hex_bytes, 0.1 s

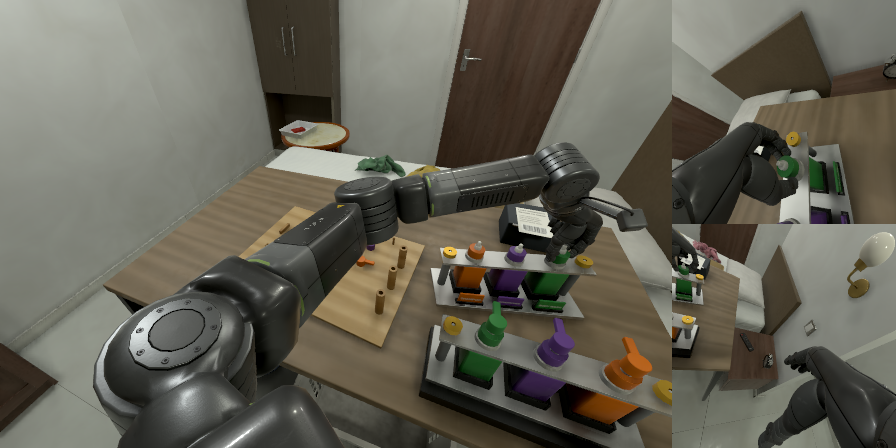R 483 206 -149, 0 100 0, 81 0 59, 96, tips 15 -12 123, 21 106 124, 4 106 125, -13 107 122, -28 104 102. L 442 414 409, -1 100 0, -94 -1 -34, 30, tips 15 -25 125, 24 -70 125, 7 -70 126, -10 -40 62, -21 -40 56. Base. Head 54 37. Camera 1397, -2 62 78, 100 3 0

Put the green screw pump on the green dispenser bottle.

8008008008008008000008008008008008008008008008008008008008008008008057F6805813806575A6A800800800800800800800800800800800800800800800800800800800800
